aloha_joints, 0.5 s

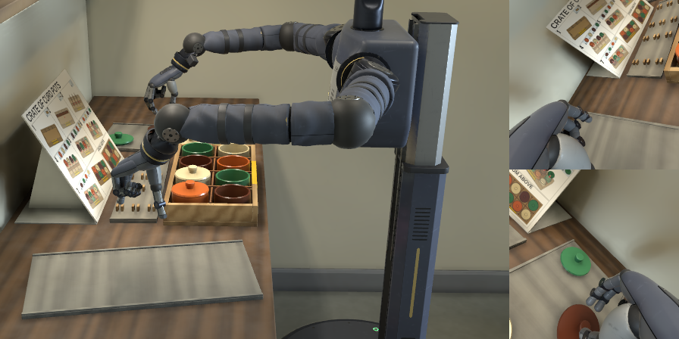R joints 72 69 -75 89 77 -51 11, 600 -403 89, 0 0 -100, 98 19 0, 30, tips 15 24 124, 24 69 125, 6 69 126, -10 41 66, -21 39 60. L joints 113 78 -116 87 114 -54 -34, 541 452 151, 0 0 -100, -83 56 0, 66, tips 15 9 124, 15 -102 125, 6 -44 74, -10 -40 66, -21 -39 60. Torso joints 657. Base. Camera 327 1789 762, -1 -93 -37, -100 0 2
[1.968, 1.357, -2.025, 1.511, 1.994, -0.947, -0.586, 0.69, 0.015, 0.009, 0.124, 0.015, -0.102, 0.125, 0.006, -0.044, 0.074, -0.010, -0.040, 0.066, -0.021, -0.039, 0.060, 1.250, 1.197, -1.309, 1.557, 1.343, -0.897, 0.197, 0.31, 0.015, 0.024, 0.124, 0.024, 0.069, 0.125, 0.006, 0.069, 0.126, -0.010, 0.041, 0.066, -0.021, 0.039, 0.060, 0.657, 0.000, 0.000, 0.000]

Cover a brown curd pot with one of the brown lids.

[1.968, 1.356, -2.025, 1.511, 1.994, -0.947, -0.585, 0.70, 0.015, 0.010, 0.124, 0.015, -0.102, 0.125, 0.006, -0.044, 0.074, -0.010, -0.040, 0.066, -0.021, -0.039, 0.059, 1.207, 1.188, -1.310, 1.483, 1.373, -0.839, 0.121, 0.32, 0.015, 0.024, 0.124, 0.024, 0.069, 0.125, 0.006, 0.070, 0.125, -0.010, 0.041, 0.065, -0.021, 0.039, 0.060, 0.657, 0.000, 0.000, 0.000]
